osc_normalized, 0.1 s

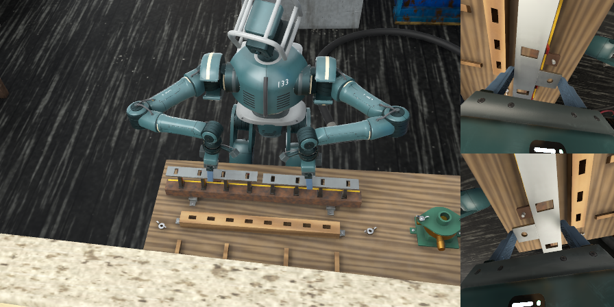R 360 -183 174, 1 -10 -99, 100 0 1, 88. L 363 179 174, 0 11 -99, -100 0 -1, 88. Base. Camera 1388 123 1589, -61 -14 -78, -13 99 -7

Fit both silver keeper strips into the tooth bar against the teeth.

[-0.016, 0.001, -0.027, 0.005, 0.003, 0.007, -0.42, -0.042, -0.004, -0.016, 0.000, 0.000, 0.000, -0.41, 0.000, 0.000, 0.000]
